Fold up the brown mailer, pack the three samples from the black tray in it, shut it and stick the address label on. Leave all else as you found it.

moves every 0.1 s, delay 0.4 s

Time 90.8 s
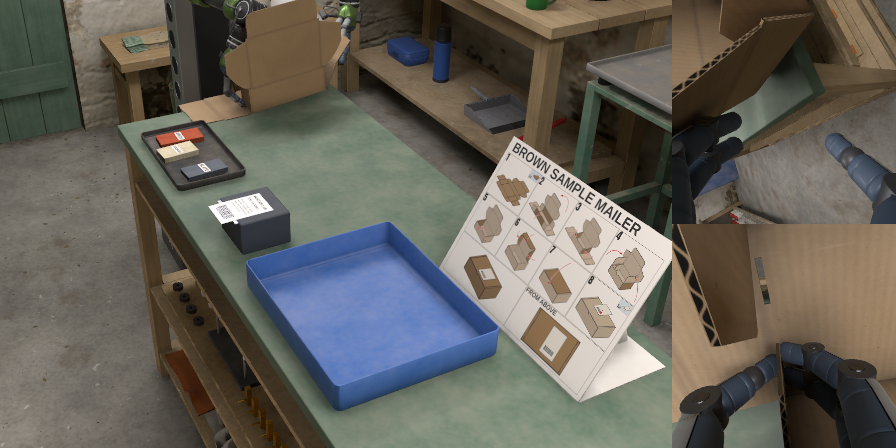C533 R438749795516599499589486543000t500490644i512504644m488504644e387679866 L501734848483563424514578561070t500544645i512457647m488457647e457686947

R500512500492500515500 L494504513500495500500
R499512500493500512500 L495504510500496500500
R498511499496500508500
hold
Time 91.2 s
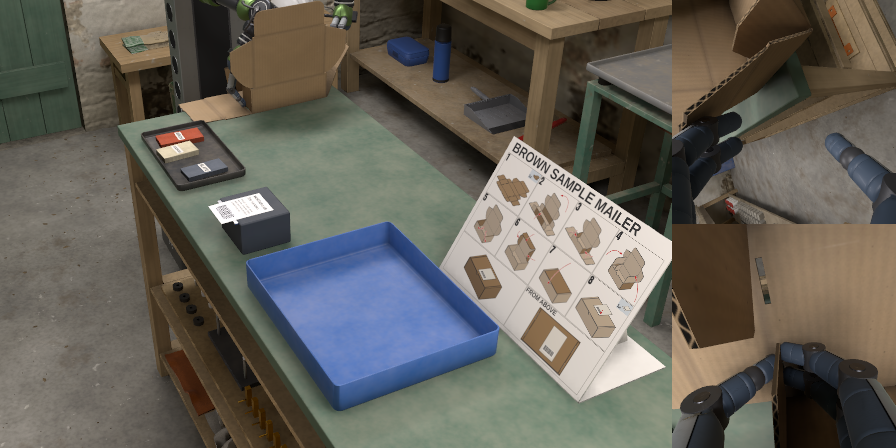C533 R439749795499599490590505543000t500490644i512504643m488503643e392677865 L499736853488563423510578562069t500544645i512457647m488457647e453686952

L498500500
L498500499
hold
hold
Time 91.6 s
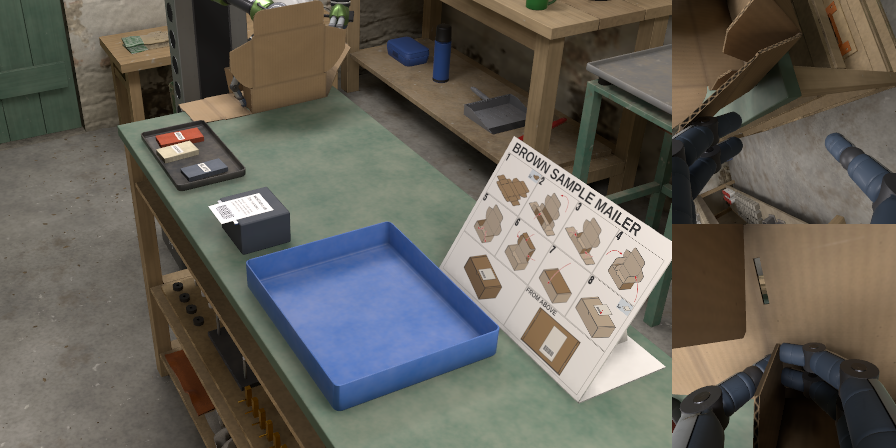C533 R439750796486598483589520541000t500490645i512503642m488503643e398674864 L498737857491563423507578562069t500544645i512457647m488457647e449685957

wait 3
L498500498
L498500497i500501499
L498500497
hold
hold
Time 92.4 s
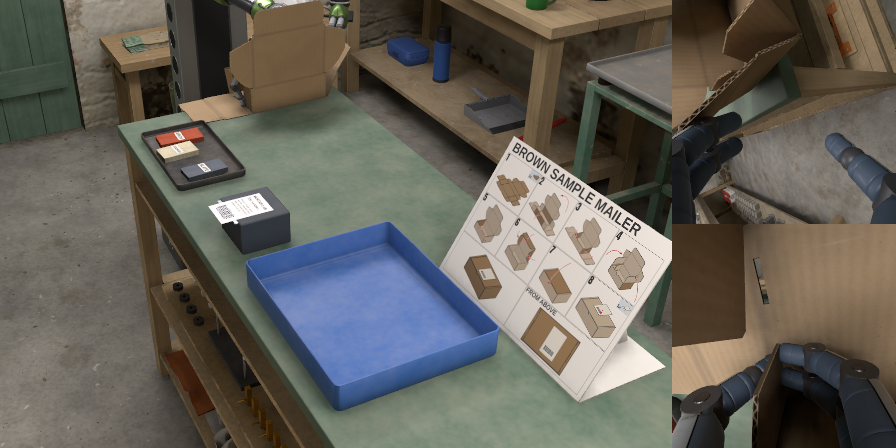C533 R439750796485597483589520541000t500490645i512503642m488503643e398674863 L498737857491563423507578562069t500544645i512457647m488457647e449685957

L487491495500497500500i500499500
L474482491501493500500
L462477487502483500500i500499501
L455477485504473500500
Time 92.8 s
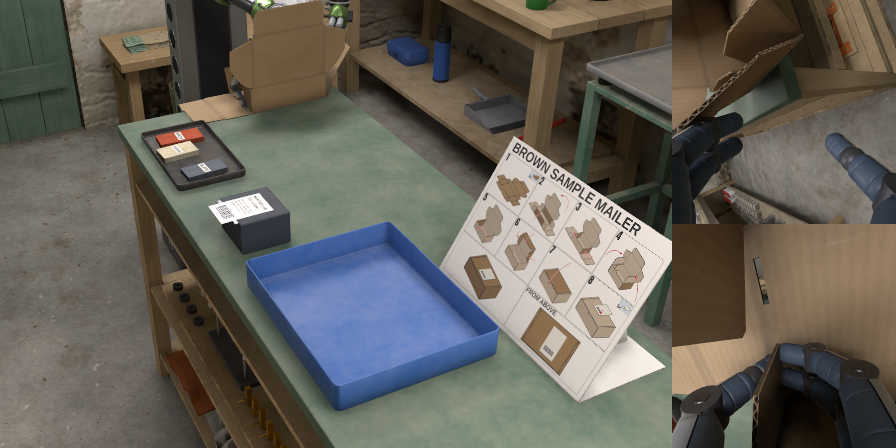C533 R439750796485597483589520541000t500490645i512503642m488503643e398674863 L498737856491563423507578562069t500544645i512458646m488457647e449685957

L449482482509467502500i500499501
L448486480513467503500i500499500
L462492484512477503500
L478497491
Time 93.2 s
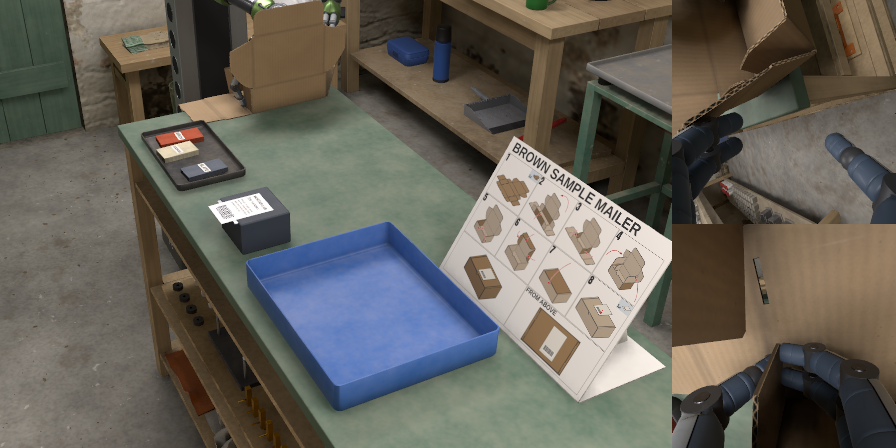C533 R439750796485597483589521541000t500490645i512503642m488503643e398674863 L492733854498563423502577563069t500544645i512458646m488457647e450684960

Li500498500
L497500499501499500500
hold
hold
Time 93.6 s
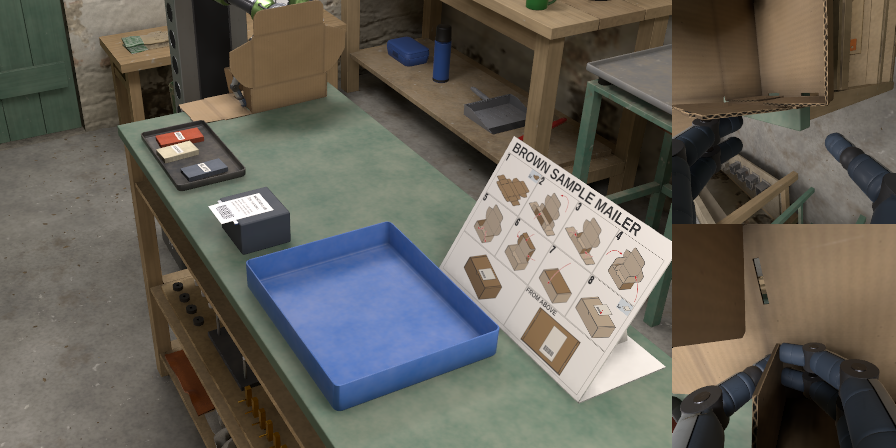C533 R439750796485597483589521541000t500490645i512503642m488503643e399673863 L477728849522572434477569568069t500544645i512458647m488457647e458685958

hold
L490501493500488500500
L483503488499479499500
L484505483496479498500
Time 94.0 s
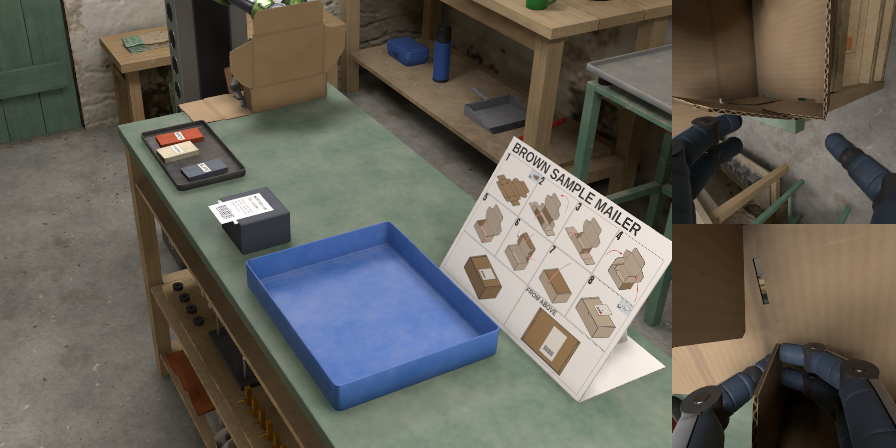C533 R439750796485597483589521541000t500490645i512503642m488503643e398674863 L475728848524574437474567569069t500544645i512457647m488457647e459685956

L493506481493488496500
L502506480491499495500
L507506480491509495500
L505510483497524498500
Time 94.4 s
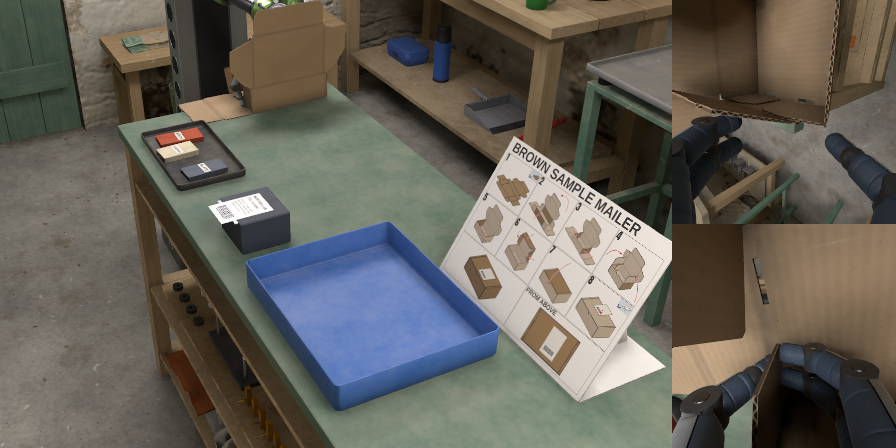C533 R439750796485597483589521541000t500490645i512503642m488503643e398674863 L473728847530574439467568566069t500544645i512457647m488457647e460686954

L501514487503536500500
R496510499500499500500 L497519490508536500500
L496522492510528497500i500501500
L496521494512515493500
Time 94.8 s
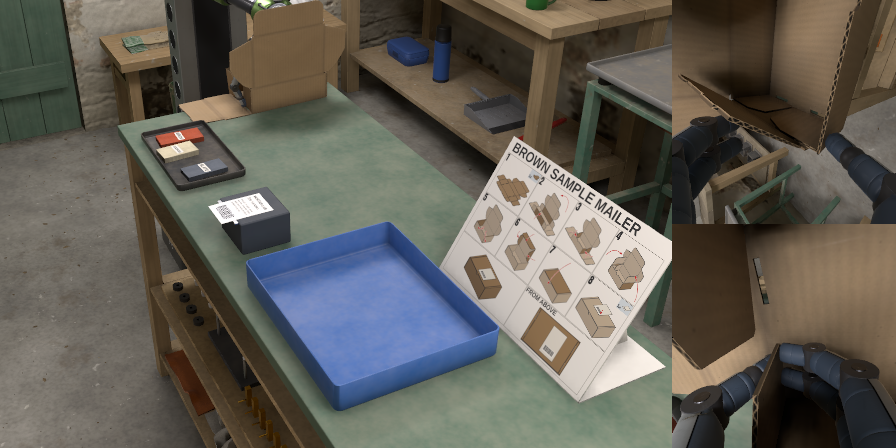C533 R439750795485597483589521541000t500490645i512503642m488503643e399673863 L472730841538566436466575557070t500544645i512456647m488457647e460686952

L498518496514507490500i500503500
L502509499520511486500i500504500
L506501502524519484500i500505500
L506498503521518487500
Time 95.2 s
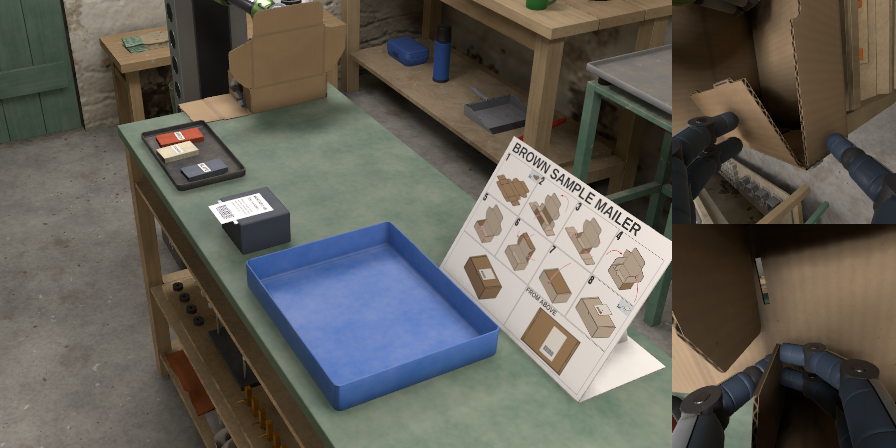C533 R439750795485597483589521541000t500490645i512503642m488502643e399673863 L472735838514570430490571569072t500545645i512454647m488457647e459686950

Li500505500
L501500502
hold
Li500506500
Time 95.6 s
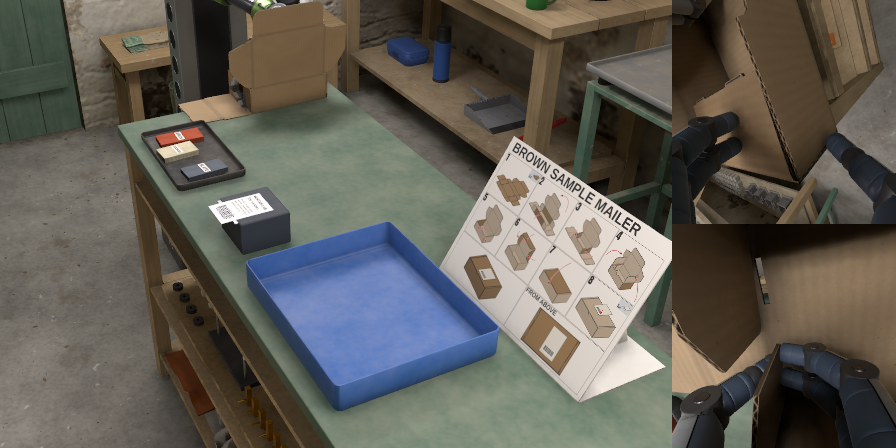C533 R439750795485597483589521541000t500490645i512503642m488502643e399673863 L473739837515580443509557582071t500545645i512455647m488457647e460686941

hold
L501500498505506498500t500492500i500501500m500500499
L502497495512516495500t500488500m500500499
L504498492509525496500t500488500i500499500m500500501
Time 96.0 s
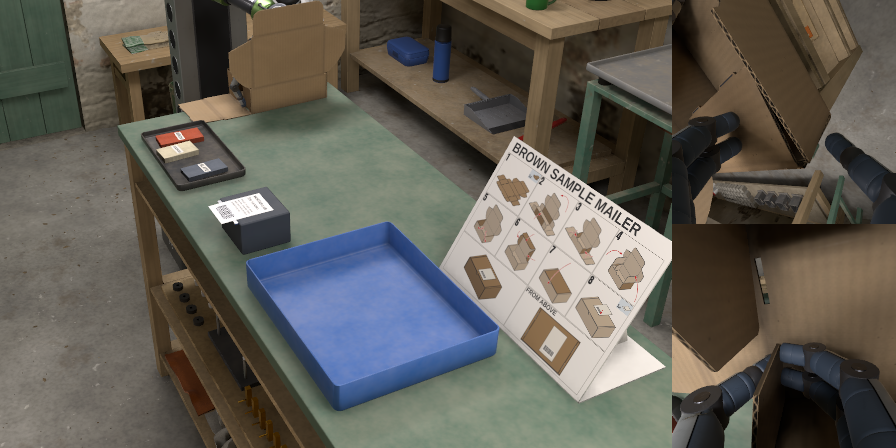C533 R439750795485597483589521541000t500490645i512503642m488502643e398673863 L474738838515585450520547586071t500544645i512455647m488457647e460686937

L506503490497530501500t500499500i500503500m500503501
L507507491487531507500t500500499i500505500m500505500
L507508492484531510500
L505505492488530508500t500496499i500508500m500507499
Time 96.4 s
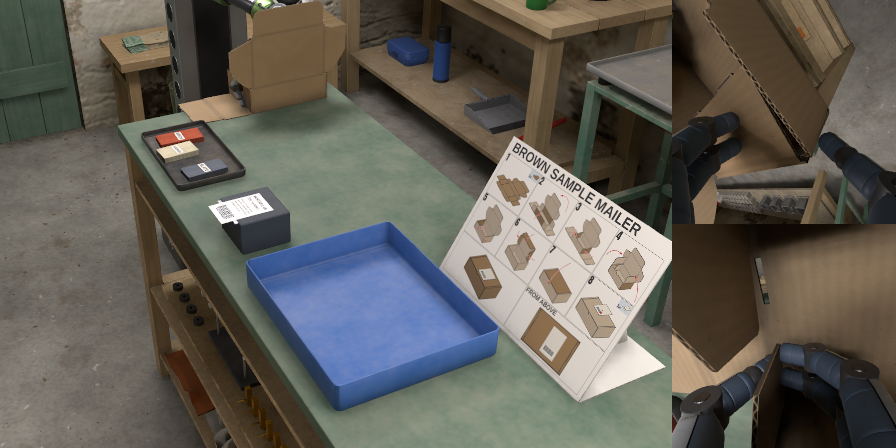C533 R439750795485597483589521541000t500490645i512503642m488502643e399673863 L474737838513588454530540586063t500536646i512455647m488457646e460686935

L504503492495529503500
L503501492500526498500i500507500m500505500
L502501493503524495500t500497500i500507500m500505500
L501501495503523494500t500497500i500507499
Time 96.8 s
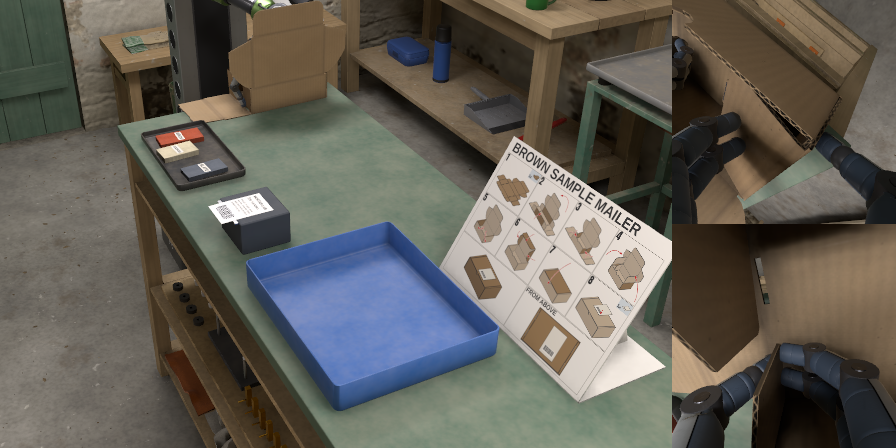C533 R439750795485597483589521541000t500490645i512503642m488502643e398674863 L476739835488582444554552566058t500534645i512457647m488461646e460686938

L501502497500524494500t500497500i500507499m500504500
L500502499498521496500t500496500i500507499
Lm500503500
L499501500i500507500m500503500
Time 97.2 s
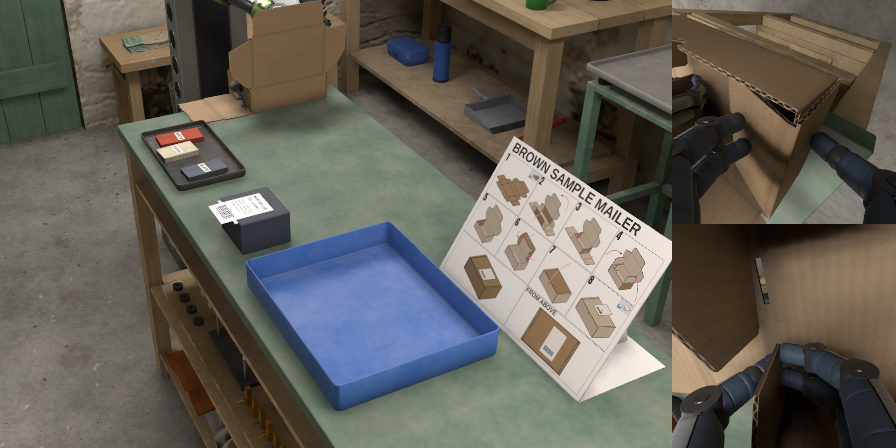C533 R439750795485597483589521541000t500490645i512503642m488502643e398673863 L477739832473582449572552546050t500531644i512461647m488466646e461686937

Lt500497500
Li500507500
hold
Rt500525487i500488496m500489495 L499501499500500499500t500497499
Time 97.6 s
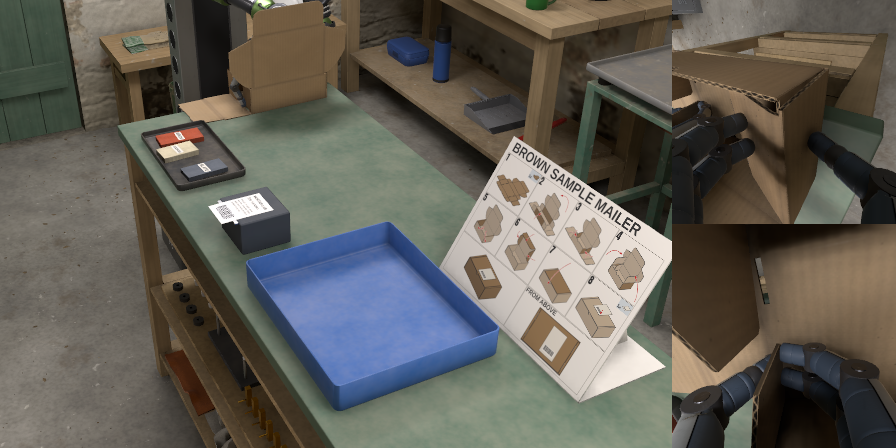C533 R439750795485597483589521541000t500490645i512503642m488502643e398674863 L477740832466582455582550529046t500528645i512462646m488469646e462686936

Rt500512495i500494498m500495498 L498503498501499497500
Rt500499500i500500501m500501500 L496507497502498493500
R498507499t500498500i500501500m500502500 L496510497503497490500
R499501500t500497500i500503501m500503500 L497513497504496488500
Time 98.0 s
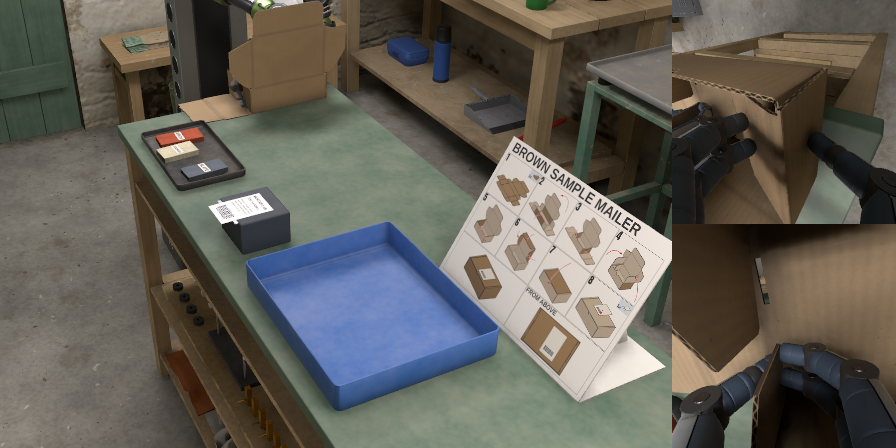C533 R439750795485597483589521541000t500490645i512503642m488502643e398673863 L477740832466582455582550528044t500528645i512463647m488470646e462686936

R499498499t500496500i500505501m500504500 L498514497504496488500t500497500i500505500m500503500
R499496499t500489501i500514504m500514503 L499514497504496488500
R498484501t500486501i500520505m500515503 L500513499503496488500t500496500i500505500m500503500
R499468503t500489501i500522505m500514503 L500512500503496489500t500495500i500505500m500504500
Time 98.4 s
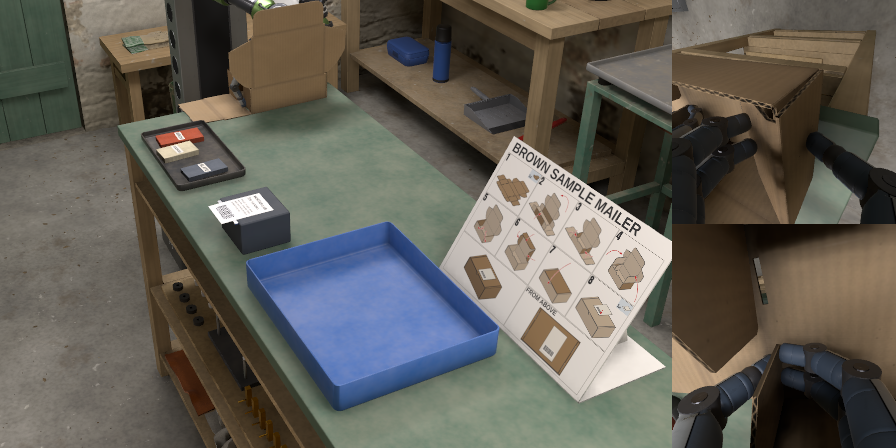C533 R439750795485597483589521542000t500488644i512504641m488504643e399673863 L477741832473586456585543531041t500527644i512466646m488470646e461686935

R499458504503498490500t500496501m500509502 L501510501502497491500t500494499i500506499m500504499
R500456504508496476500i500503501 L500507500501498494500t500494499i500507499m500506499
R499457503512493464500t500501500i500497500 L500505500501499496500t500493498i500507499m500507499
R500457503514491458500 L500503500501499497500t500493498i500507499m500507499
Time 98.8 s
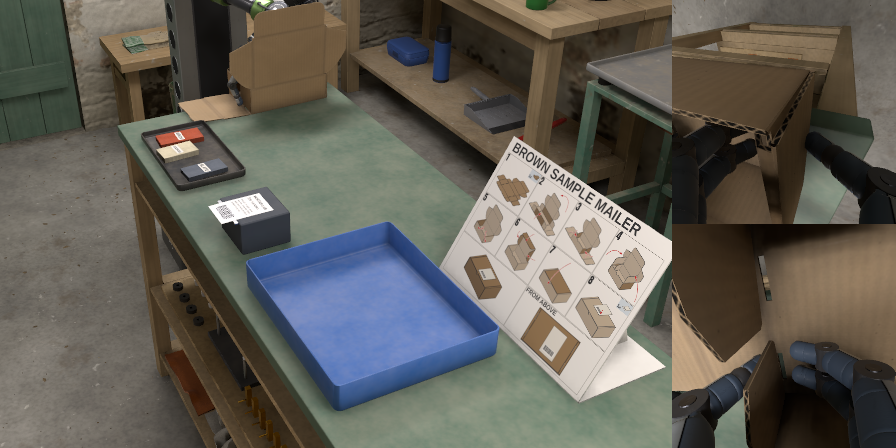C533 R439747795485597483588521542022t500477645i512518645m488516645e398674864 L477746831487591460588529537037t500525644i512468646m488472646e461686933

R513463509514492460500 Lt500493498i500506499m500507499
R533473519513494468500m500501500 L500502500500499499500t500492498i500506499m500506499
R552483529512495475500 Lt500492498i500506499m500507499
R562489535512496479500 Lt500491498i500507499m500507499
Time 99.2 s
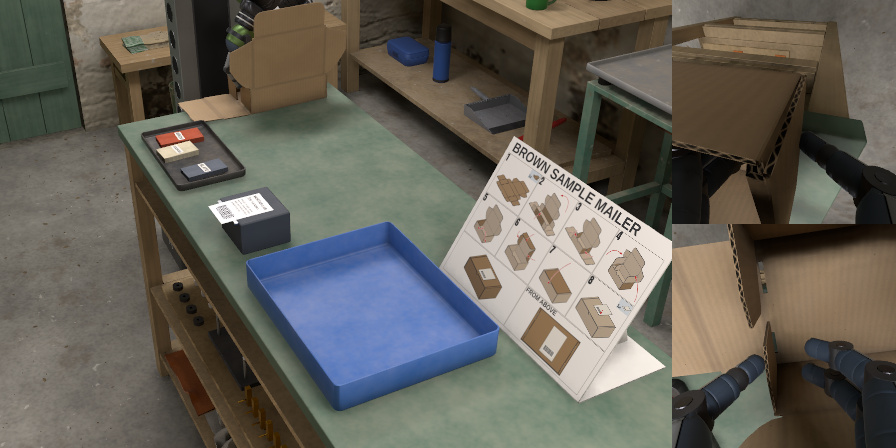C533 R440733796513599492588492547031t500475646i512525647m488522646e388679868 L478748831494592461589522539027t500520643i512474646m488477645e461686932

R564492536512496481500 Lt500490497i500508499m500509498
R564493535512497482500 Lt500490497i500509498m500510497
R565494534512497485500 L499501500t500489497i500511498m500511497
R566497533511498488500 Lt500488496m500512497
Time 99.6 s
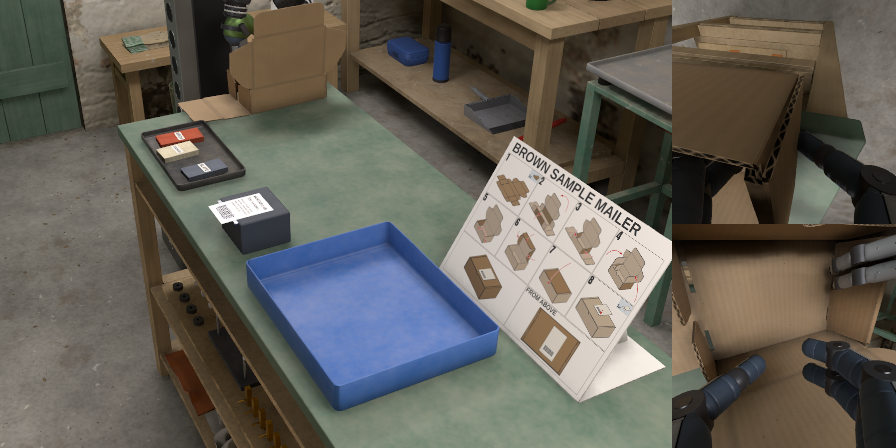C533 R452724803547588509575455549030t500476646i512523646m488523646e381681870 L478749831495592462589521540024t500518643i512475646m488478645e461686932

R558504527508499492500
R543513520505499495500 Lt500486494i500511497m500512496
R525518512503500497500 Lt500485494i500512497m500513496
R511517506
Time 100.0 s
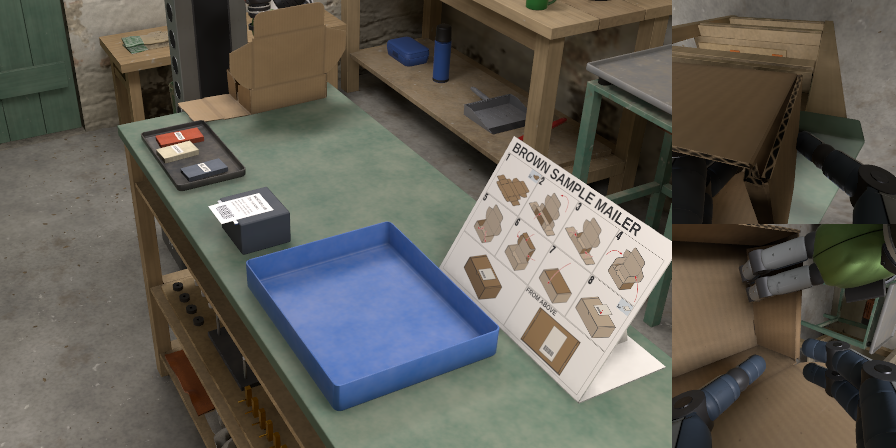C533 R473722815563575522562435544030t500476646i512523646m488523646e386680869 L478748831495592462589521540022t500517643i512477646m488479645e461686932

R503513502 Lt500484493i500514496m500515495
hold
R499503501 Lt500482493i500515496m500516495
hold
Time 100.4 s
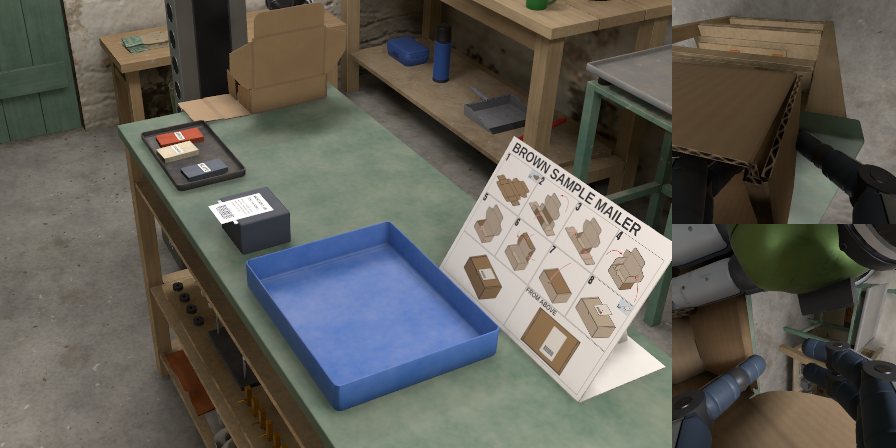C533 R488725822567569527558429540030t500476646i512523646m488523646e393677868 L479749831495592462589521539021t500517643i512477646m488480645e460686932

Lt500481491i500516495m500517494
Rt500497501
Lt500479491i500516495m500517494
Rt500496501 L500501500
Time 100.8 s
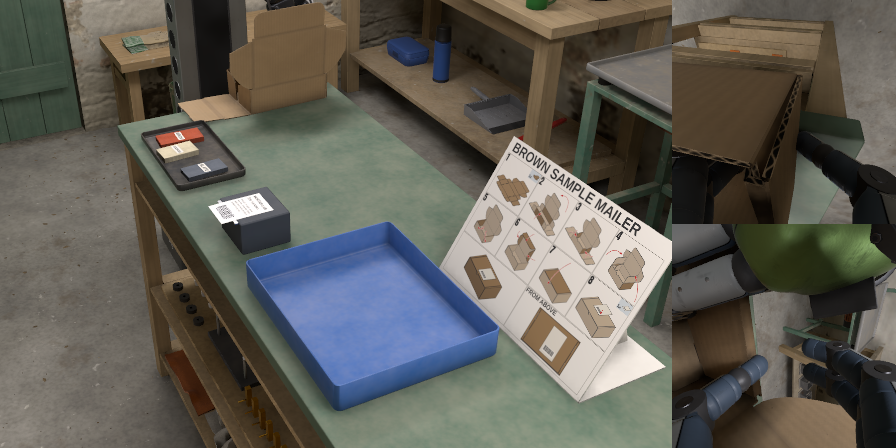C533 R488727822567569527557428540028t500478645i512523646m488523646e393677867 L478748831495592462589521540020t500517643i512477646m488480645e460686932

L501500501t500478490i500517494m500518493
Rt500495502 L502499501
L502499501
R499501501t500494502 L502498501499500501500
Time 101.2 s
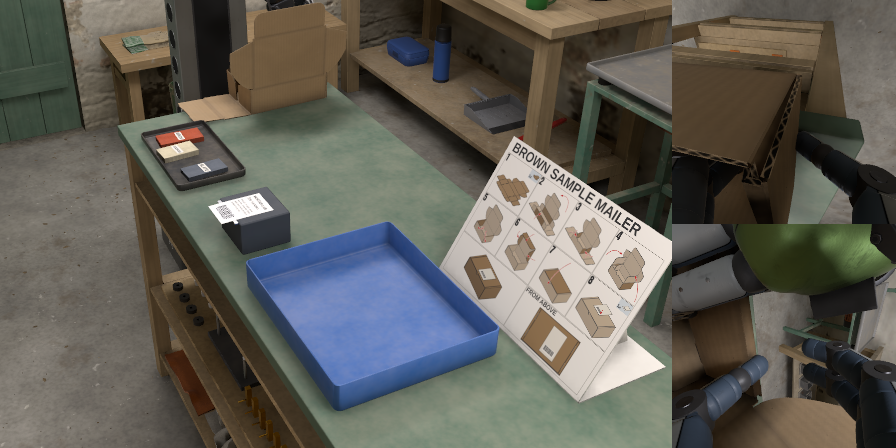C533 R488727822567569527557428540028t500478645i512523646m488523646e393677868 L479749831495592462589521540019t500516643i512478646m488481645e461686932

R499500501 L502498502498501503500t500483492i500515495m500517494
Rt500493501 L502498502497502505500
L502497502497502506500t500488495i500511497m500513496
R498502502t500492501 L501497502496502507500t500485494i500513496m500515495
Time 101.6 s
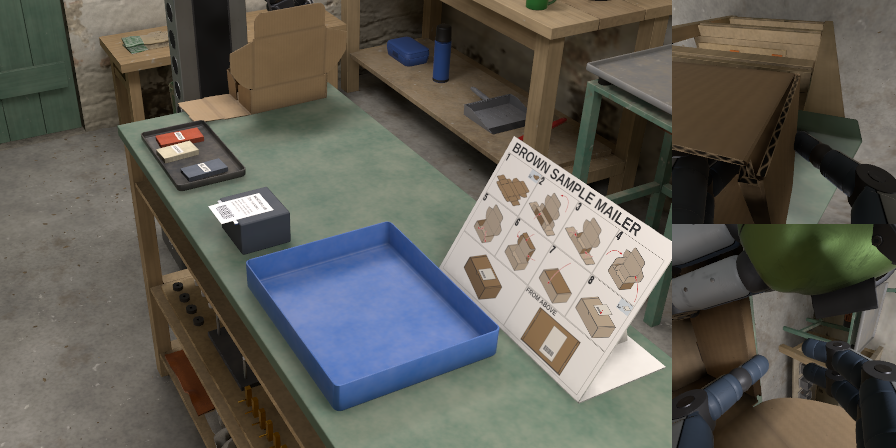C533 R488727822567569527557428540027t500478645i512523646m488523646e393677868 L479749832495592462589521540018t500515643i512478646m488481645e461686932

R498504501 L501498502496502507500t500483493i500514496m500517494
Rt500492502 L500498501497502505500t500481491i500517494m500519492
L500498501498501503500
Rt500491502 Lt500480490i500518493m500521491
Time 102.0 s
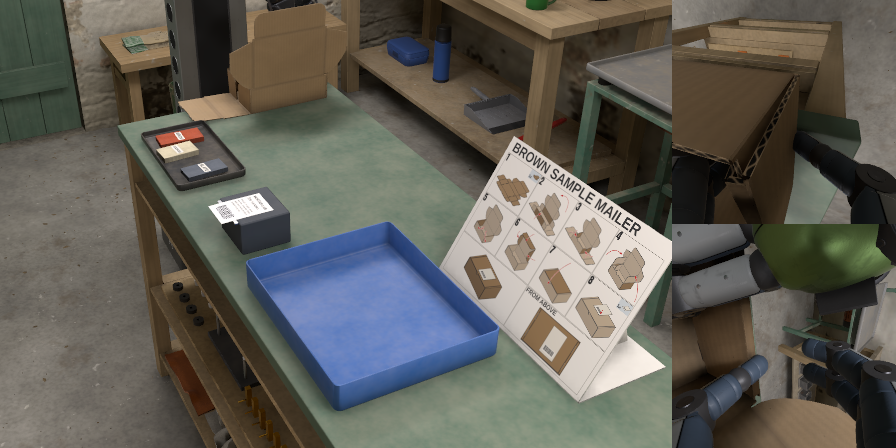C533 R488727822567569527557428540028t500478645i512523646m488523646e393677868 L480748832489591459589527537017t500514643i512479646m488481645e461686934

Rt500490502 Lt500484493i500515495m500518493
Rt500489502 Lt500486495i500513496m500516494
Rt500489503 Lt500484493i500515495m500518493
Rt500488503 Lt500481492i500517494m500520492
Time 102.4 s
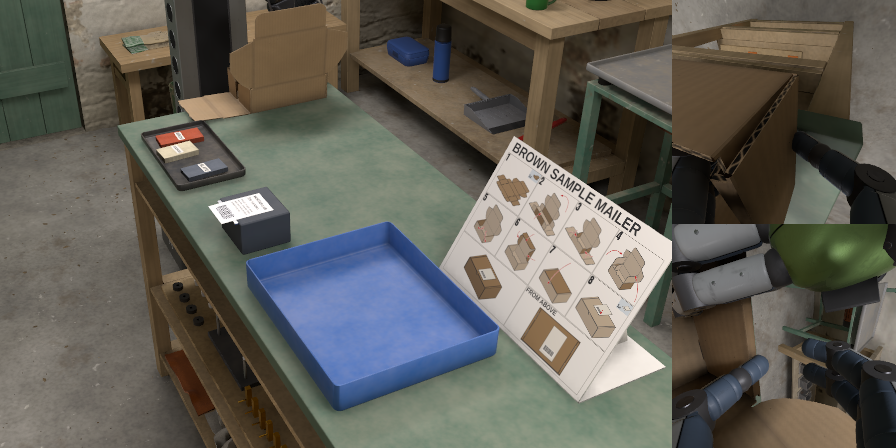C533 R488727822567569527557428540027t500479645i512523646m488523646e393677867 L480748832484589457588533534016t500514643i512479646m488481646e461686935

Lt500480490i500518493m500521491
Rt500487502 L500497502
L500496503
Rt500486502
Rt500486503
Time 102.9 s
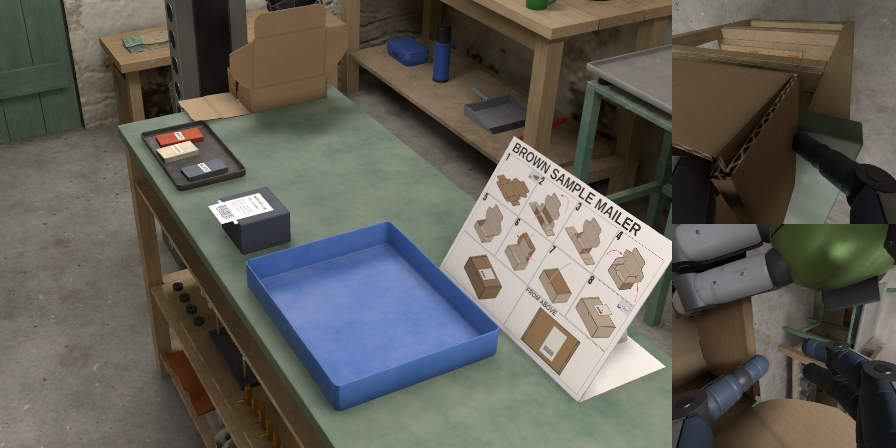C533 R488727822567569527557428540027t500478645i512523646m488523646e393677867 L480748832484589456588533534016t500514643i512480646m488482646e461686935

Rt500485503
R497505502
Rt500484503
R497505502t500490503i500499500m500499500
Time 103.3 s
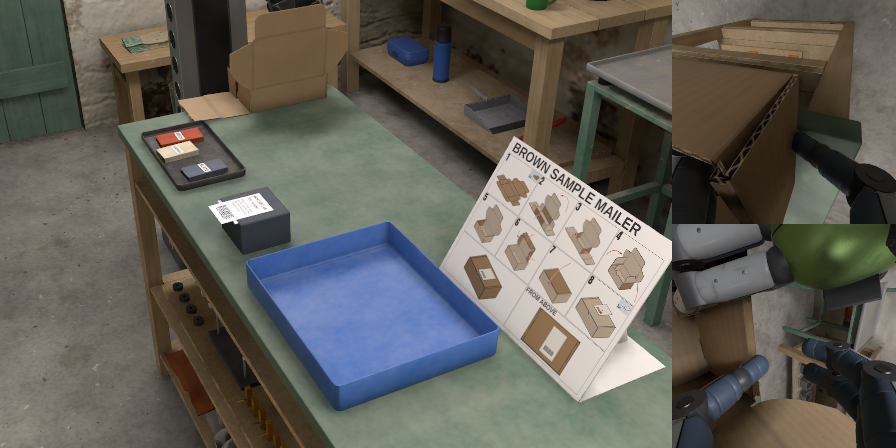C533 R489727822567569527557428540027t500478645i512523646m488523646e393677867 L480748832484589456588533534015t500514643i512480646m488482646e461686936

R494496500500495501500t500501501i500495500m500495500
R489483496500490501500t500503501
R480478489500489500500t500504500
R471480482t500506500i500495500m500495500 Lt500485495i500511497m500516494
R464494478501496500500t500506499i500495500m500495500 Lt500490497i500504499m500510496
R461507477502499501500t500506500
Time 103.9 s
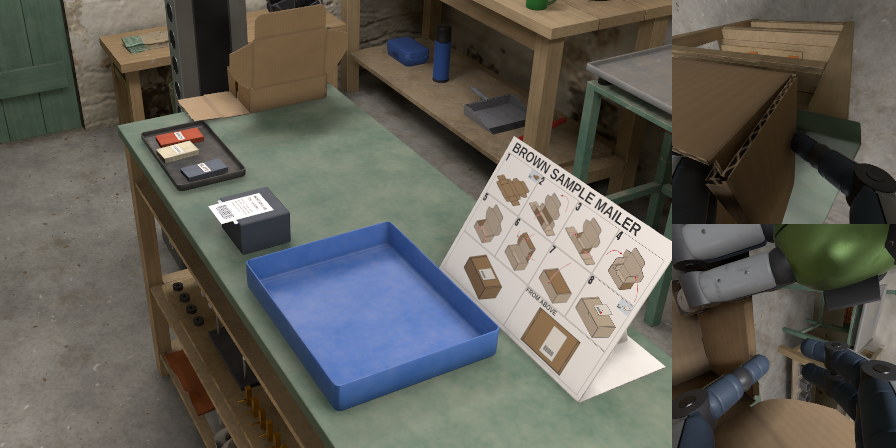C533 R488726822566569529557429541025t500479646i512521646m488521646e393677867 L480748832483589456588533534012t500512642i512482645m488484645e461686936

R466520480502500502500t500505500i500495500m500495500 Lt500488495i500506498m500512495
R472529484502500502500t500505500i500495500m500495500 Li500507498
R484537491t500505500i500495500m500495500
R495542498t500505500i500495500m500495500
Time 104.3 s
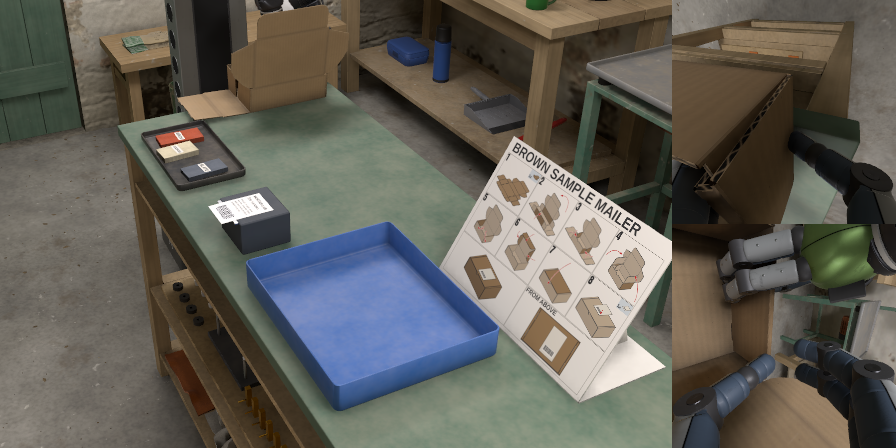C533 R479721816563569535553428546014t500485645i512516646m488516646e391677865 L480747833483588456588533534008t500511643i512485644m488487644e461686936

R504544505t500505500i500495500m500495500
R510544509500500500500i500495500m500495500
R514536511t500501500i500499500m500499500
R516524512t500508496i500494497m500494497
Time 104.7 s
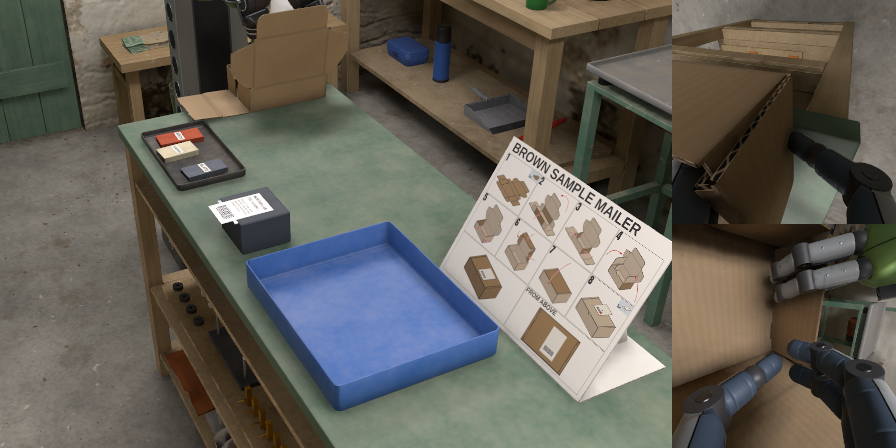C533 R470731811562569537554428544003t500491646i512511647m488510647e388677863 L480747833483589457588533535007t500511643i512485645m488486644e461686936

R516512511t500517491i500487494m500487494
R513505510t500525484i500481490m500480490
R509501508t500520488i500484492m500484492
Rt500512493i500490495m500490495
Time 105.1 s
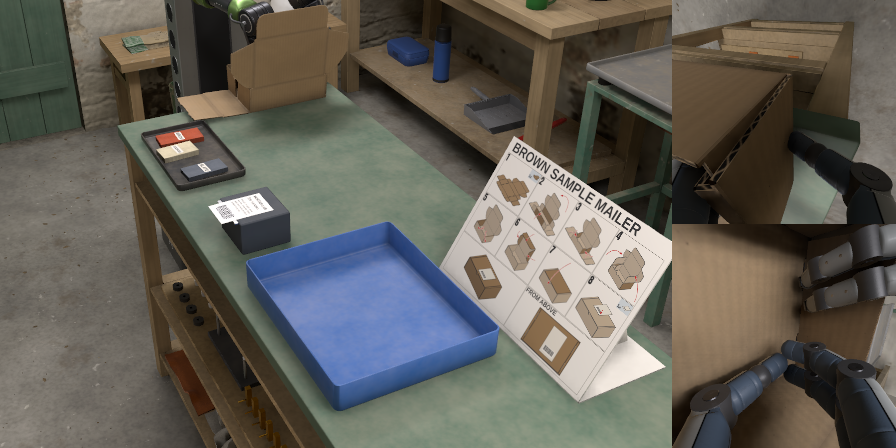C533 R474745813562569537554428544000t500494646i512507647m488506647e390676862 L480747833483589457588533535007t500511643i512485645m488486644e461686936

Rt500505497i500496498m500496498
Rt500499500i500501500m500501500
Rt500498501i500502501m500502501
Rt500498501
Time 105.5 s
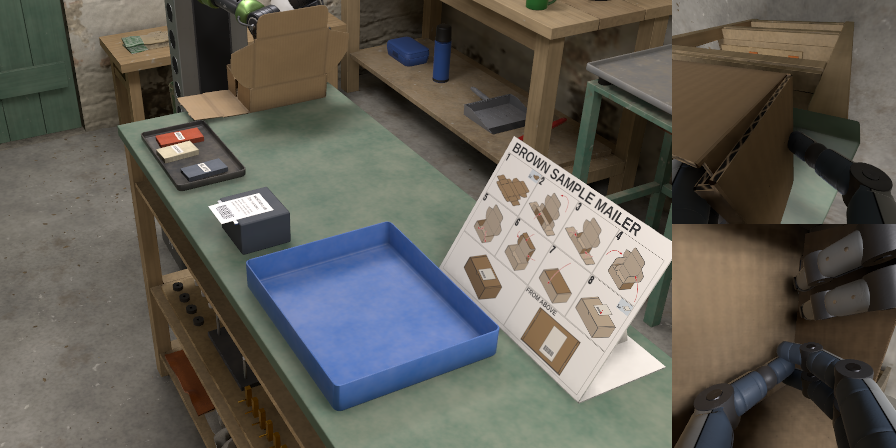C533 R478747816562569537554428544000t500500643i512503645m488503645e393675862 L480747833483589457588533534007t500511643i512485645m488486644e461686936

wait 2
R499499501
L499500501
hold
R499499501
Rt500501500
hold
R499499501
Ri500499500m500499500 Lt500492497i500504499m500509497
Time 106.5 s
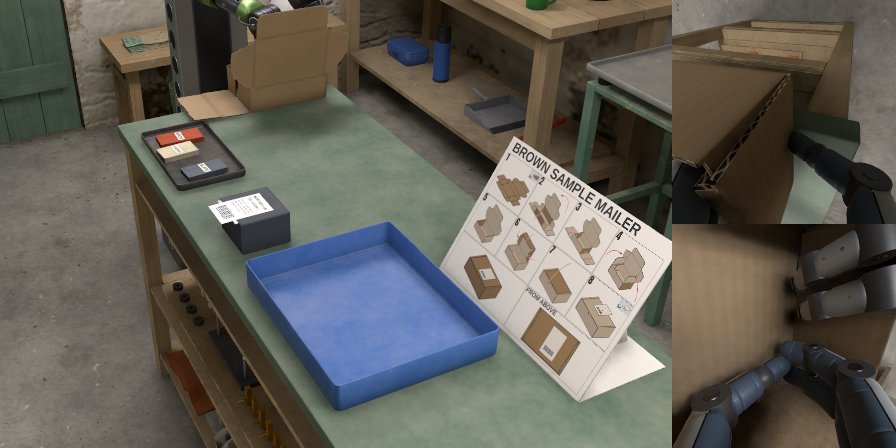C533 R478747816562569537554428544000t500497644i512506646m488505646e393675862 L480748833483589457588533534007t500511643i512485645m488486644e461686936

Lt500498500i500501500m500502500
L500498501t500501500i500499500m500499500
Lt500502500i500498500m500498500
Lt500503500i500497500m500497500
Lt500507500i500494500m500495500
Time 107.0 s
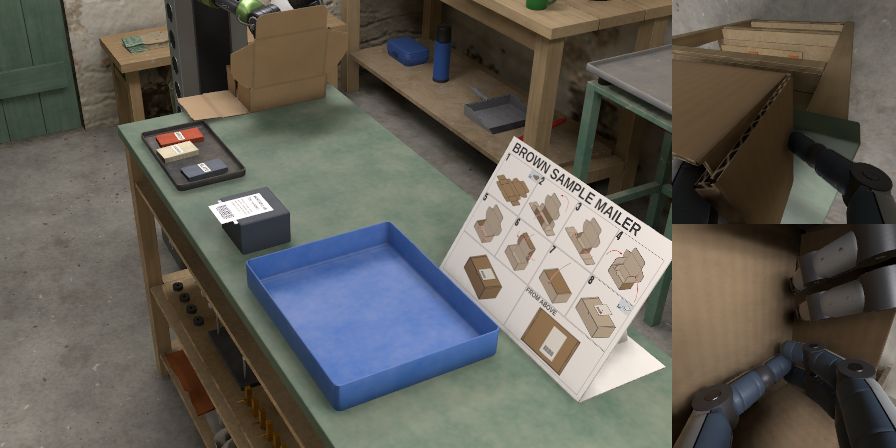C533 R478747816562569537554428544000t500497644i512506646m488505646e393676862 L480748833483589456588533534008t500511643i512485645m488486645e461686936

Lt500514501i500490501m500489501
hold
Lt500510501
Lt500505501i500497501
